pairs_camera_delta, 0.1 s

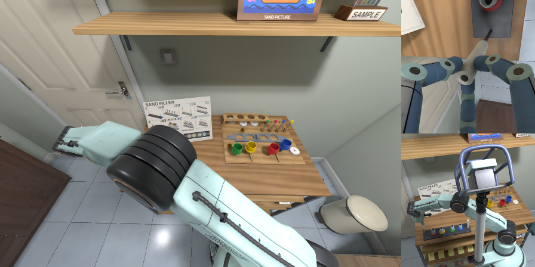R -350 121 621, 7 38 92, -61 75 -27, 16, tips 0 -16 146, 14 8 146, -14 8 146. Base. Head 0 50. Camera 768, 0 -64 -76

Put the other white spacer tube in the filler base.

position x=+0 y=+1 z=+2 rotation rx=+0.1 ry=+0.0 rz=-0.1 grip=-15 thumb thumb_x=+0 thumb_y=+4 thumb_z=-2 index index_x=-6 index_y=-3 index_z=-3 middle middle_x=+4 middle_y=-3 middle_z=-2 | base forward=+0 left=+0 turn_left=+0.0 | head pan=-0.2 tilt=+0.0
